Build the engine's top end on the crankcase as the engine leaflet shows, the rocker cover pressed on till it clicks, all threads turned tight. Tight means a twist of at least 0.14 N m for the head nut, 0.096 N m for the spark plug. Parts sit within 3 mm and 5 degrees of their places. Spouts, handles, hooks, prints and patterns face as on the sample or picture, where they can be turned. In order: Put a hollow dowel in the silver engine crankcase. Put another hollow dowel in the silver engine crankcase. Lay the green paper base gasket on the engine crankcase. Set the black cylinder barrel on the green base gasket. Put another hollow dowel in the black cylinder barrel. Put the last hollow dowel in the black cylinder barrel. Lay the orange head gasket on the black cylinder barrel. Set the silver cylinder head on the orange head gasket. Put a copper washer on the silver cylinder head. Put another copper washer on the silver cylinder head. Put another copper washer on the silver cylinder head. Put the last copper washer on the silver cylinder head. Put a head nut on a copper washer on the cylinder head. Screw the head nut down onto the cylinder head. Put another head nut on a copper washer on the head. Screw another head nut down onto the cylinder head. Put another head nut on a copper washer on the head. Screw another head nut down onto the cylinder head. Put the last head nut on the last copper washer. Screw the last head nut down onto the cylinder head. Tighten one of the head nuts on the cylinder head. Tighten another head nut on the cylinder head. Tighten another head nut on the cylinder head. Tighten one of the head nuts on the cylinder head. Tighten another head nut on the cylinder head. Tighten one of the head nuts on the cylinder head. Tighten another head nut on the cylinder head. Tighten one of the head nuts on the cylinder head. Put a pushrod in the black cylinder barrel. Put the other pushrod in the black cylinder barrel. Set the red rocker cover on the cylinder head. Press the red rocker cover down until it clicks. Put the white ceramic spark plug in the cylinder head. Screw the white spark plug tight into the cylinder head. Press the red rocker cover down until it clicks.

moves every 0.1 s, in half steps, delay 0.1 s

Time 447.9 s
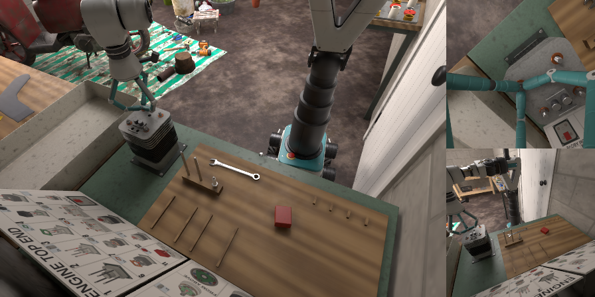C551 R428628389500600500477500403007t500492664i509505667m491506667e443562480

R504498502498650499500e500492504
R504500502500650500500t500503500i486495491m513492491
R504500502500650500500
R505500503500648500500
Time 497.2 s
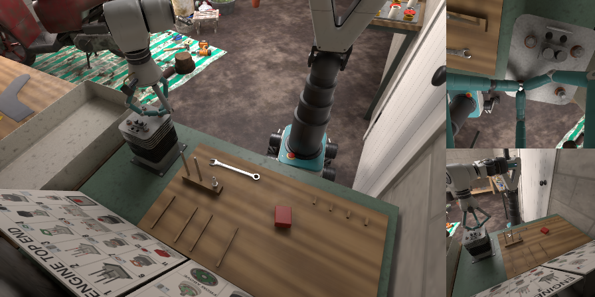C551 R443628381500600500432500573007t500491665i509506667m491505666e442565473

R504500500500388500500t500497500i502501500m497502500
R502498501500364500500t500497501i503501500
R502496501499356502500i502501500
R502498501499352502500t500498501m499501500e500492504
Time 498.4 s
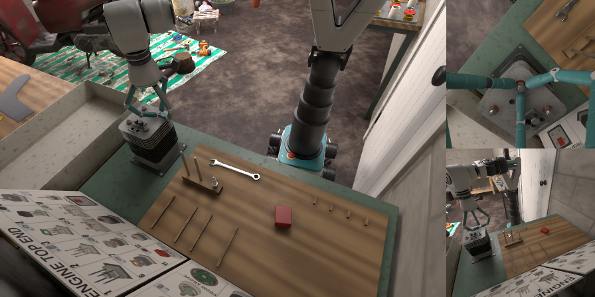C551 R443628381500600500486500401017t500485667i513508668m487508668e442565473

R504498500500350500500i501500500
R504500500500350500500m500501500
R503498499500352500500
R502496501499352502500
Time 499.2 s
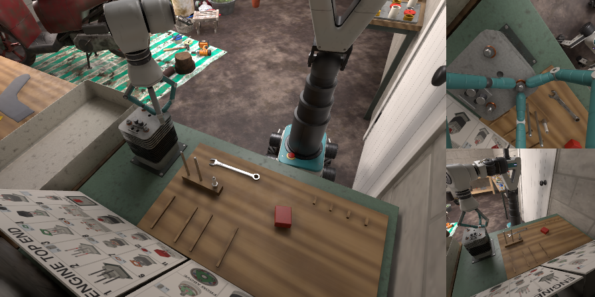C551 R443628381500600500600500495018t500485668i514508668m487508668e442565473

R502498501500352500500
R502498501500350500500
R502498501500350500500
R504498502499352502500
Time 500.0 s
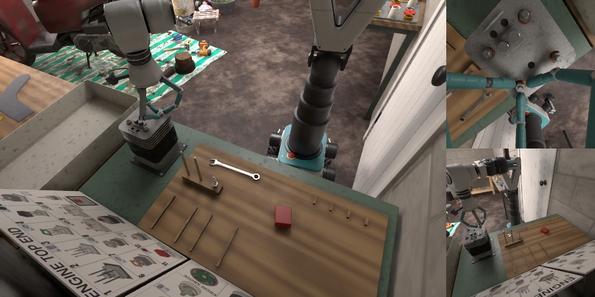C551 R443628381500600500516500599018t500485668i514508668m487508668e442566473

hold
hold
Rt500503500i497499500m502498500
Rt500505500i495498500m504497500
R504498502t500505500i495498500m504497500
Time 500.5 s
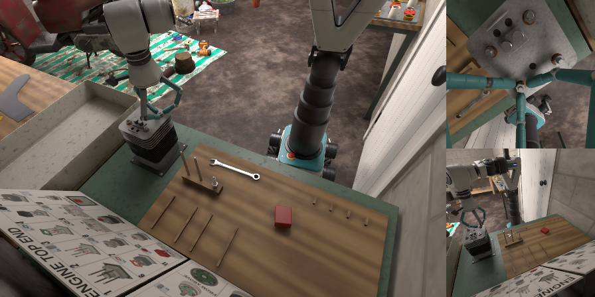C551 R443628381500600500513500599017t500486668i513507668m487508667e442566473

Rt500501500i499499500m501500500
Rt500504497i496497497m505498497
Rt500508494i491494493m509495493
R504498502500508500500t500511492i487493491m512493491
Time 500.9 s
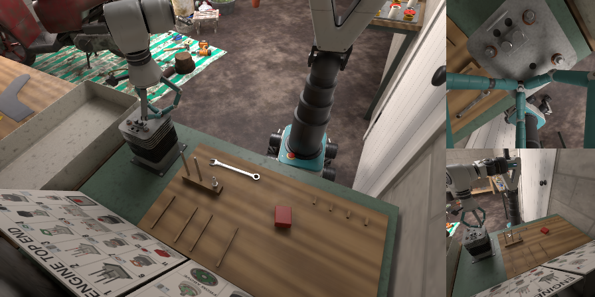C551 R443628381500600500513500599010t500489667i510506667m490506667e442566473

R504498502500546500500t500510494i488493492m512493493
R504498502500590500500t500508496e500494504
R504498502500624500500t500506498i487494492
R504498502500640500500m511492493
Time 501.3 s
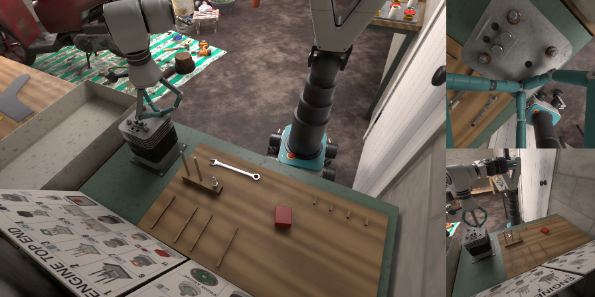C551 R443628381500600500541500591007t500492664i510505667m491506666e442566473

R504498502500646500500
R502500501500648500500
R502500501500650500500
R502498501500650500500
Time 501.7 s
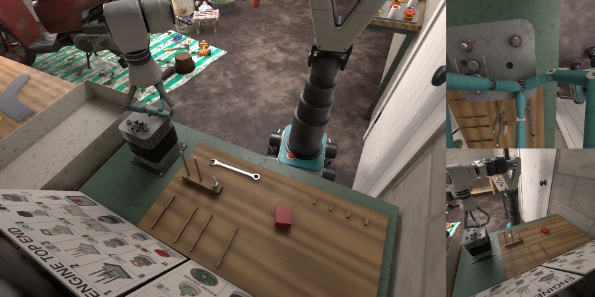C551 R443628381500600500594500533007t500492664i509505667m491506667e442565473

R504498502500650500500
R504498502500650500500t500505499i487495492m512493492
R504498502500648500500
R504498502500648500500e500498500
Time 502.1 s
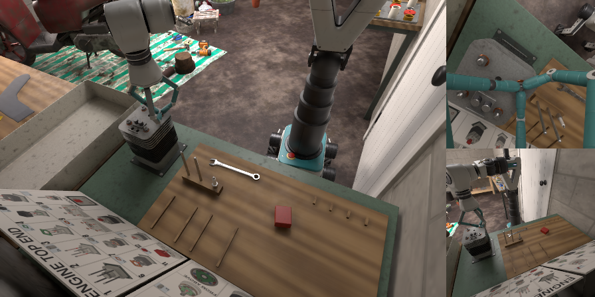C551 R443628381500600500588500452007t500492665i509505667m491506667e442566473

R502500501500648500500
R502500501500650500500
R504500502498650499500
R504500502498650499500
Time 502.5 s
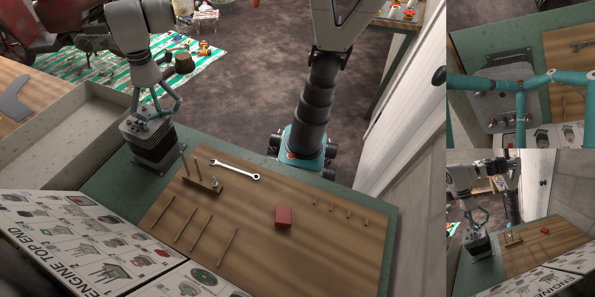C551 R443628381499600500524500403007t500492665i509505667m491506667e442566473

R504500502498650499500
R504500502500650500500
R502500501500648500500i486495492m512492491e499494502
R502500501500648500500
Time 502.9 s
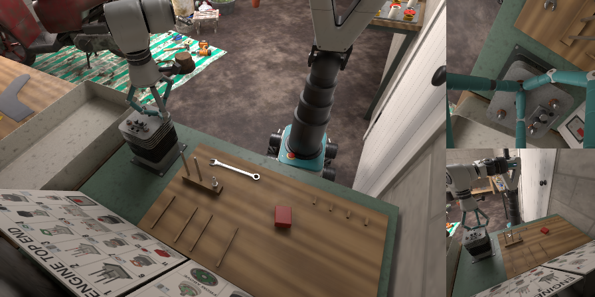C551 R443628381500600500444500417007t500492665i509505667m491506667e442566473

R502500501498648499500
R504500502498650499500
R504500502500650500500
R504500502500650500500
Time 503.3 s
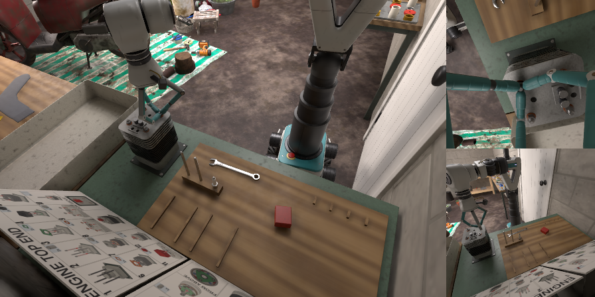C551 R443628381500600500401500485007t500492665i509505667m491506667e442565473

R504500502500650500500
R504498502500642500500t500504499i486496491
R504498502500602500500
R504498502500558500500t500503499i489497493m510494493
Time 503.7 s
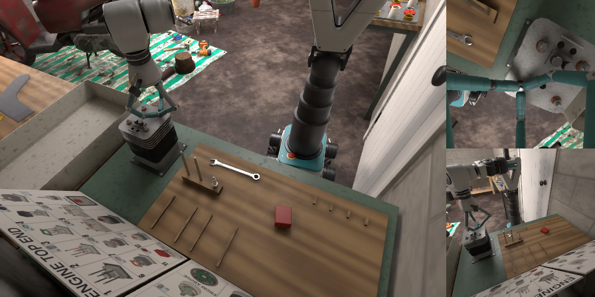C551 R443628381500600500421500562007t500492665i509506666m491505667e442565473

R504500502499522502500t500501500i496498499m504498498
R504500500499496502500t500499500i501500501m500501500
R504500500501452503500m499501500
R504500500502406501500t500498500i502501500m498501500
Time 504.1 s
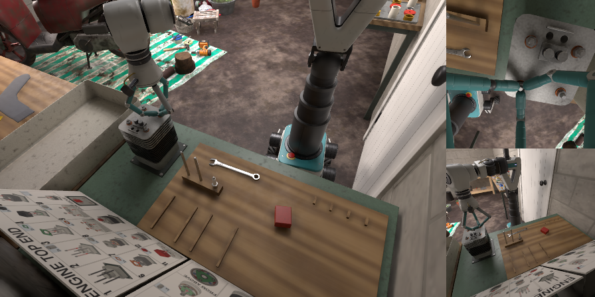C551 R443628381500600500430500572007t500491665i509506667m491506667e442565473

R502500501500372500500t500497500i503501500m497502500
R502498501500358500500t500497500i503501500
R502498501500352500500t500497500m498501500e500494504
R502498501500350500500t500498501
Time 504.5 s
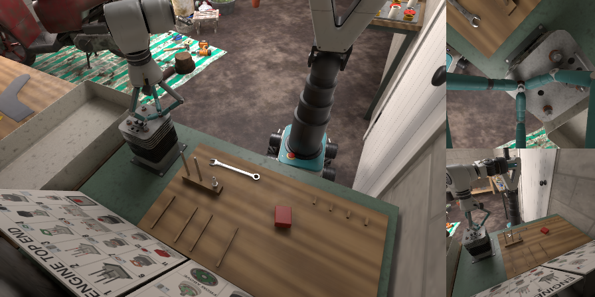C551 R443629381500600500401500513014t500488665i512507667m488508667e442566473

R503496499500352500500t500498502
R504496502500352500500m500500501
R502496501500352500500
R502496501500352500500t500499501
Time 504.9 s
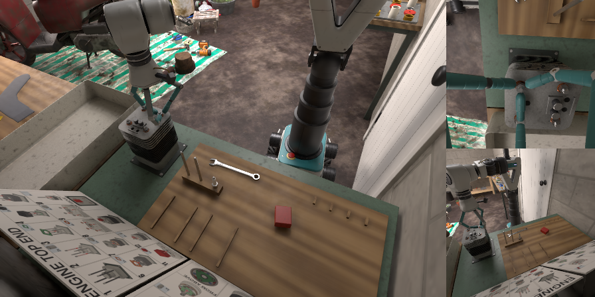C551 R443629381500600500424500435017t500486667i513507667m487508667e442565473

R502496501500352500500
R504498502500352500500
R504498502500350500500
R504498502499350502500
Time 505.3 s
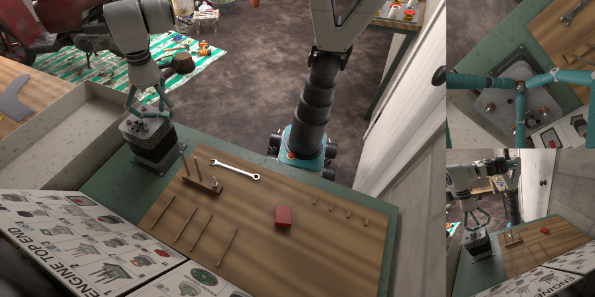C551 R443628381500600500496500400017t500485668i513507667m487508668e442566473

R503496499499350502500m500501500
R503500499500352500500e500498500
R503498499500352500500
R504496502500352500500
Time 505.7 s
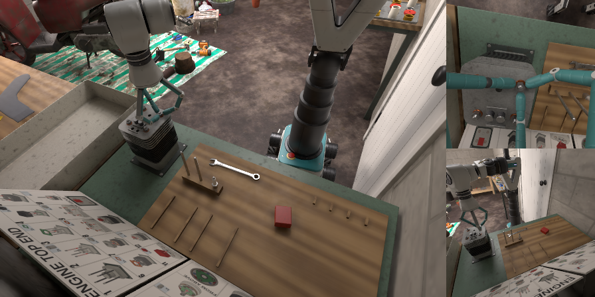C551 R443629381500600500571500430018t500485668i513507667m487508668e442566473

R503496504500352500500
R504496502500352500500
R502498501500352500500
R502496501499352502500
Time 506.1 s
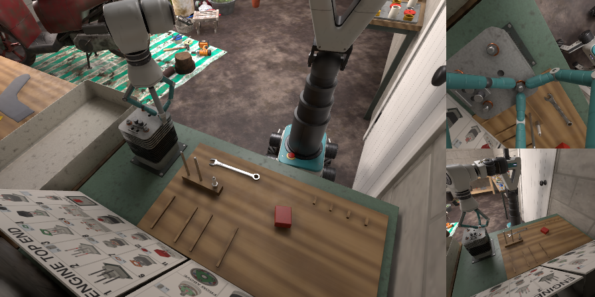C551 R443628381501600500600499505018t500485668i513507667m487508668e442566473

R502496501499350502500
R504496502499350502500e500496500
R504498502500352500500
R504498502500360500500
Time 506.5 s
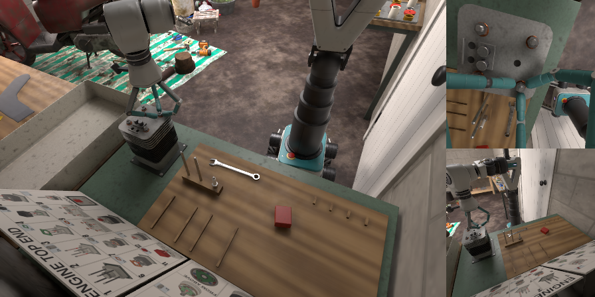C551 R443628381500600500563500577018t500485668i513507667m487508668e442566473

R502498501500398500500
R502498501499442502500
hold
hold
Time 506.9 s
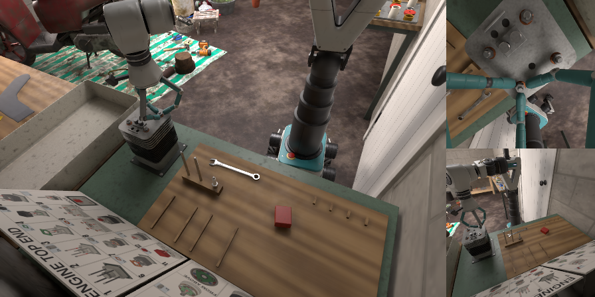C551 R443629381500600500515500599018t500485668i513507667m487508668e442566473

R504496502500498500500
hold
hold
Rt500505500i496498501m504497500
hold
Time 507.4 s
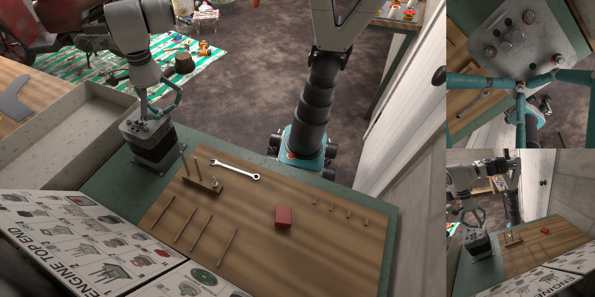C551 R443628381500600500513500599017t500485668i513507667m487508668e442565473

Rt500505500i496498500m504497500
Rt500502498i498499498m502499498
Rt500506495i493496495m507496495
Rt500510493i489493492m511494492
R504498502500524500500t500510493i488492492m512493492
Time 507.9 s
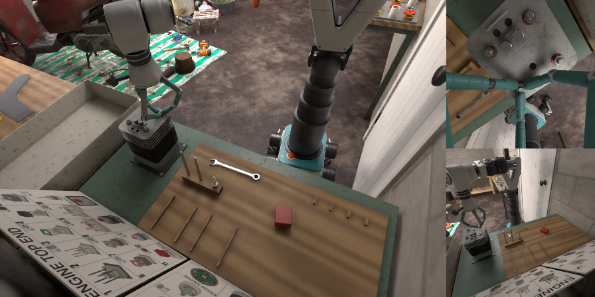C551 R443628381500600500513500599009t500490666i510506667m490505667e442565473

R504498502500568500500t500507497m512493492
R502500501500610500500
R502500501500636500500t500506498
R502500501500646500500i487494492
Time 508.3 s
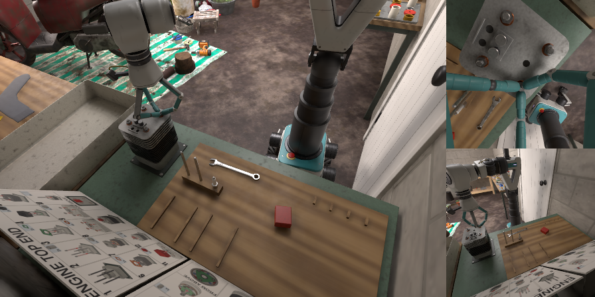C551 R443628381500600500549500587007t500492664i510505667m491506666e442566473

R502500501500648500500e499492502
R504500502500648500500
R504498502500648500500
R504500502500650500500
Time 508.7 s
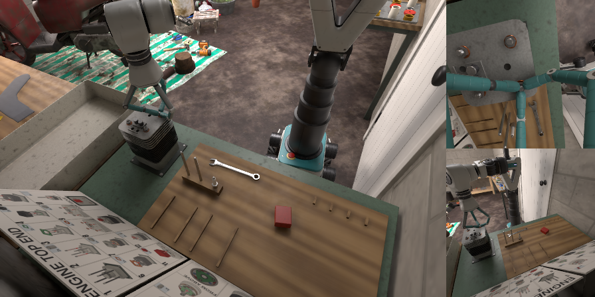C551 R443628381500600500597500523007t500492664i510505667m491506666e442565473

R504500502500650500500
R504500502500650500500
R504500502500648500500t500505498i486495491m512493492
R504498502500648500500
